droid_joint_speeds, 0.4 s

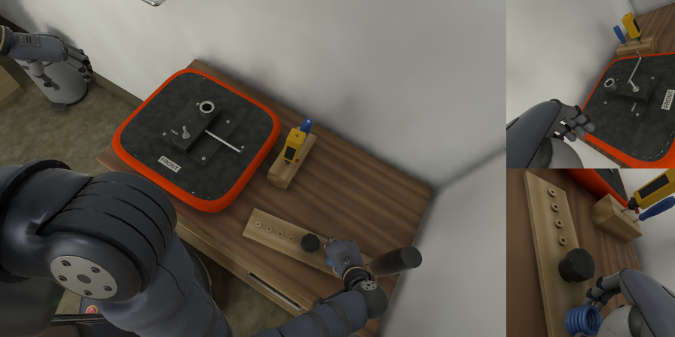R joints -29 25 52 75 78 -65 -103, 209 -609 43, 13 -22 -97, 87 50 0, 30, tips 15 24 124, 24 70 125, 7 69 125, -10 42 56, -22 41 52. L joints 21 39 -23 125 60 -77 -11, 441 131 300, 6 -9 -99, -54 84 -10, 61, tips 15 -9 125, 21 -85 126, 4 -85 125, -12 -86 122, -27 -88 109. Torso joints 838. Base. Camera 22 -361 902, 43 3 -90, 19 -98 6

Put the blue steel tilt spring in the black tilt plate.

[-0.19, -0.06, 0.04, 0.60, -0.08, -0.10, 0.45, 0.84, -0.001, 0.003, -0.001, -0.002, -0.003, 0.000, 0.000, -0.002, -0.001, 0.000, 0.000, 0.000, 0.000, 0.000, 0.000, 0.00, 0.00, 0.00, 0.00, 0.00, 0.00, 0.00, 0.36, 0.000, 0.000, 0.000, 0.000, 0.000, 0.000, 0.000, 0.000, 0.000, 0.000, 0.000, 0.000, 0.000, 0.000, 0.000, 0.000, 0.000, 0.000, 0.000]
